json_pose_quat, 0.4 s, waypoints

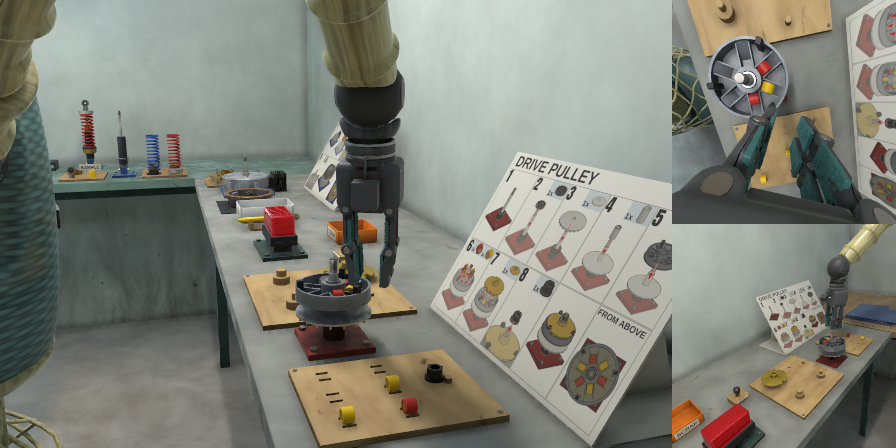R 553 -298 939, 6 6 -100, 73 -68 0, 29. Camera 122 -948 1186, 49 84 -23, 87 -50 0
{"arm": {"position": [0.553, -0.298, 0.939], "rotation": [0.015, -0.916, -0.398, -0.039], "gripper": 0.029}}

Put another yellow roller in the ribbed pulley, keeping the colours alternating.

{"arm": {"position": [0.527, -0.377, 0.867], "rotation": [0.025, -0.795, -0.605, -0.032]}}
